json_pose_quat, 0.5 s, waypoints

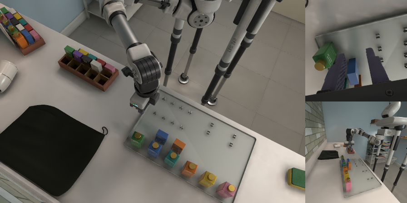R 660 97 156, 0 -1 -100, -98 -21 0, 33. Base. Camera 940 339 901, -37 -28 -89, -67 74 5
{"arm": {"position": [0.660, 0.097, 0.156], "rotation": [0.005, 0.779, -0.626, 0.003], "gripper": 0.033}, "base": [0.000, 0.000, 0.000]}

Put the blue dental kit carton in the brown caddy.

{"arm": {"position": [0.668, 0.196, 0.127], "rotation": [0.006, 0.778, -0.629, 0.000]}, "base": [-0.001, -0.001, 0.000]}
